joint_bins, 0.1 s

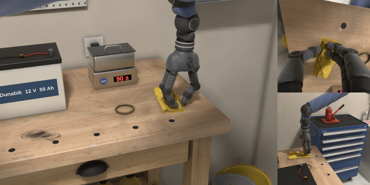R joints 98 22 -126 76 -59 19 8, 894 -177 28, -6 5 -100, -74 67 8, 15, tips 0 -20 176, 15 18 178, -15 18 178. Torso joints 807. Camera -76 -536 546, 80 42 -43, 46 -89 -2

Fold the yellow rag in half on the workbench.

128 128 128 128 128 128 128 7 128 126 129 128 129 129 128 129 129 128
